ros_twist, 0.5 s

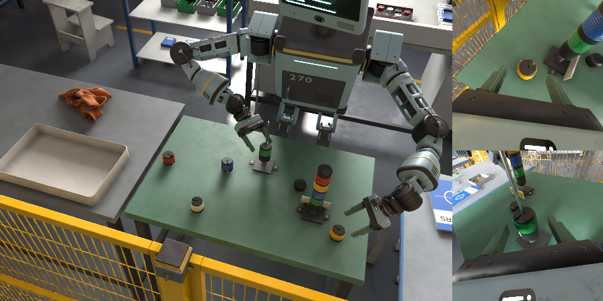R 396 -141 908, 58 71 -39, 78 -63 1, 78. L 651 252 883, 25 -68 -69, -94 -35 0, 78. Base. Camera 1543 65 2063, -67 -21 -72, -30 95 1

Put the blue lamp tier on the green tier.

right_twist: {linear: {x: 0.026, y: -0.119, z: -0.003}, angular: {x: -0.34, y: 0.33, z: -0.36}}
right_gripper: {position: 0.078}
left_twist: {linear: {x: 0.000, y: 0.000, z: 0.000}, angular: {x: 0.00, y: 0.00, z: 0.00}}
left_gripper: {position: 0.078}
cmd_vel: {linear: {x: 0.000, y: 0.000}, angular: {z: 0.000}}
